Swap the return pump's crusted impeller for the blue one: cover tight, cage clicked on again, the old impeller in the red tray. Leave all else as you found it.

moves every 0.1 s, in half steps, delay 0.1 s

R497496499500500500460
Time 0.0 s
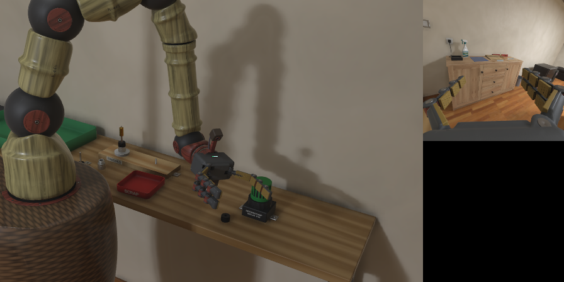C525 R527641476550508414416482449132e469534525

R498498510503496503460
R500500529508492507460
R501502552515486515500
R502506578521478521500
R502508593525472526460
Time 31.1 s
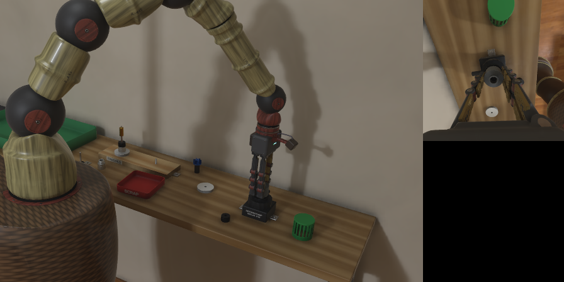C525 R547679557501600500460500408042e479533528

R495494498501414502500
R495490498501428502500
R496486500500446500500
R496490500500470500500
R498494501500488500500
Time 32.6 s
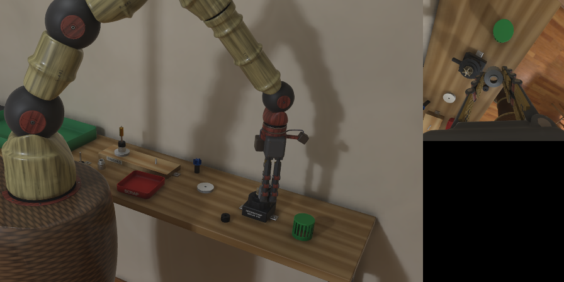C525 R549673533500600501504501400042e478528514

R499588474497514499500
R499580494499512498500
R496562500499508498500
R496544500499506498500
R496528502
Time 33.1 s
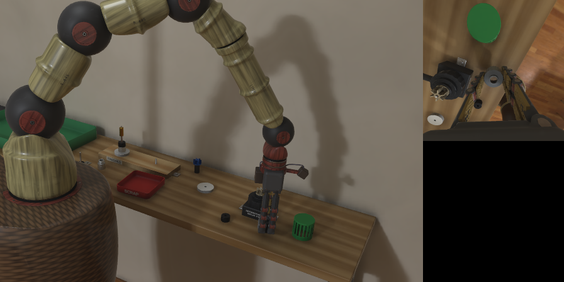C525 R549693529500600500495500400042e487539515

R496522502
R498512501
hold
hold
R498496501
hold
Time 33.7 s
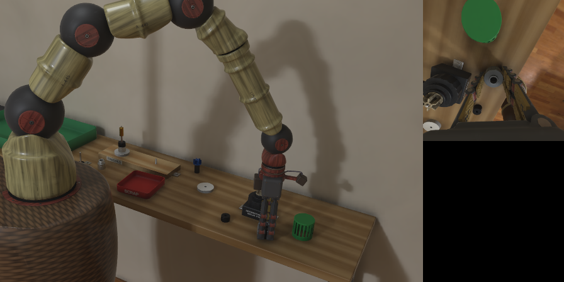C525 R549696530500600500494500400042e489541515

hold
hold
R497496499500500500519
hold
hold
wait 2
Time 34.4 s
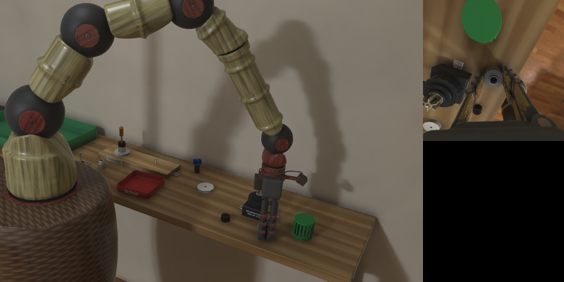C525 R549696530500600500494500400045e489541515

hold
hold
hold
R496480500500502500500
R496464500500512500500
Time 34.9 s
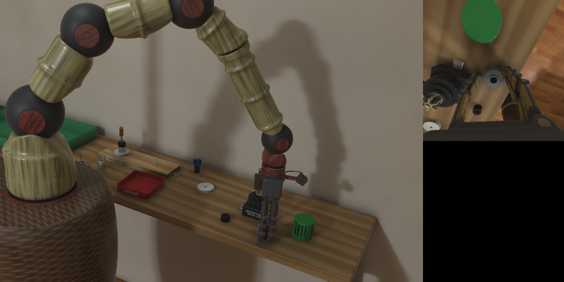C525 R549696529500600500494500400062e488541515

R498458501499546498500
R496462500499580498500
R498450501502594499500
R498434501504596498500
R497428503506598495500
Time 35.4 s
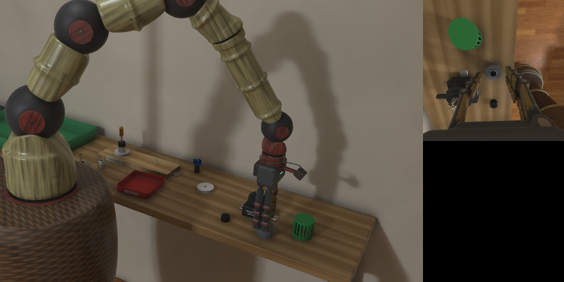C525 R549684530501600501439501421062e482532513

R496432511509598491500
R495438522512596492500
R494448536513596494484
R491466559515596495500
R490480579518596496500
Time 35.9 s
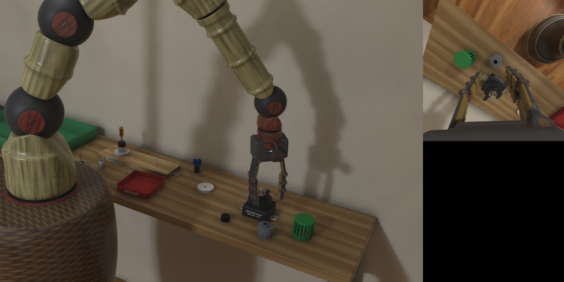C525 R548669534509599506401510491062e472523513

R485492584519594498500
R486498576522592499500
R489502553524588500500
R492504530524580500500
R494508516515550500500
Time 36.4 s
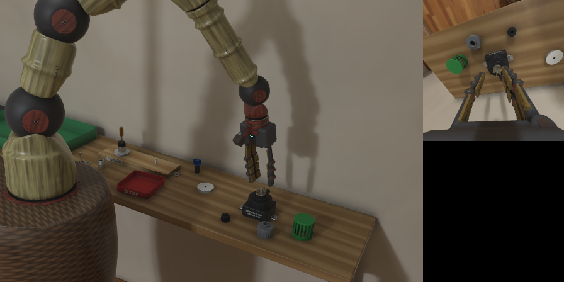C525 R546668555520597512436504577046e467521521

R496512511
R499508507
hold
R497496499502500499500
hold
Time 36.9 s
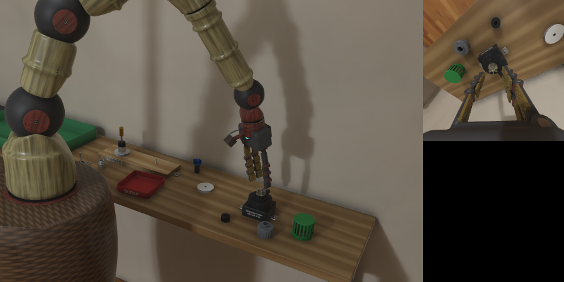C525 R546670557522597513448500585046e468522522

hold
hold
hold
hold
R500506500500498500494
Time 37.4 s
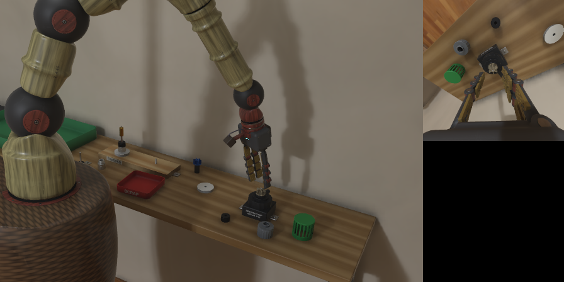C525 R546670557522597514448500585046e468522522

R503518501
R503526501
R503524501
R497520499
R495512498
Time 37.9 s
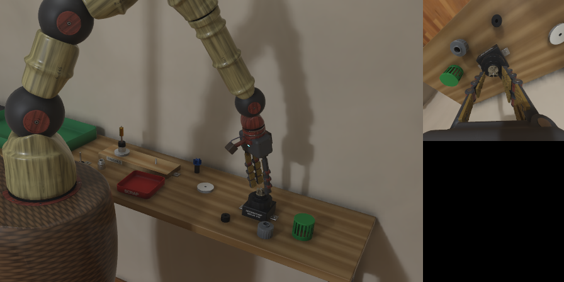C525 R547677557522597514447500585040e471526523

R497504499
hold
hold
R497496499500500500470
hold
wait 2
